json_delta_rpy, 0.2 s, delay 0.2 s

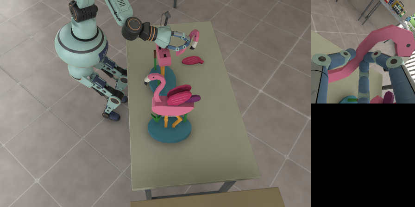R 594 -219 421, 87 32 -36, 40 -90 15, 10, tips 0 -23 147, 8 4 145, -4 5 146. Base. Camera 695 -1052 1201, -16 52 -84, 96 27 -1

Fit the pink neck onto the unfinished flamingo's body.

{"arm": {"position": {"x": -30.3, "y": 9.6, "z": 5.5}, "rotation": {"roll": -2.8, "pitch": -6.3, "yaw": 2.9}, "grip": 0.00}, "base": {"forward": -0.2, "left": 0.3, "turn_left": 0.0}}
